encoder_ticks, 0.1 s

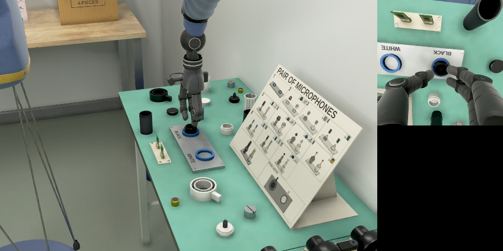R joints 97 36 -122 115 -62 -6 80, 641 -176 873, -1 1 -100, 6 100 1, 28, tips 0 -25 176, 15 24 178, -15 25 178. Torso joints 796. Base. Camera 138 -1417 1576, 32 82 -48, 93 -37 0
3150,2454,655,3356,1347,1977,2955,28,0,-25,176,15,24,178,-15,25,178,796,0,0,2048

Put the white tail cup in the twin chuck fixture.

3155,2453,665,3316,1340,2005,2983,55,0,-39,177,15,38,178,-15,38,178,798,0,0,2048
